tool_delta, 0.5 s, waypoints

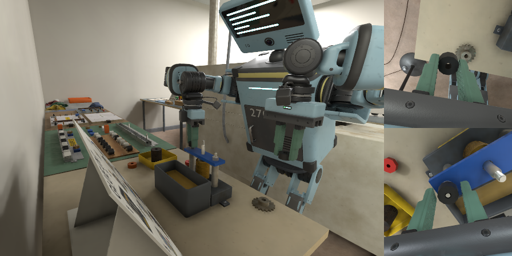R 5 216 670, 1 100 0, 31 0 -95, 36. L 222 161 433, -2 100 1, -59 -2 81, 26. Base. Camera 369, 0 24 97, 100 -2 0

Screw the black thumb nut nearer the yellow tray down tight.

R500501500501500403480 L500500500500500500490 B500500500
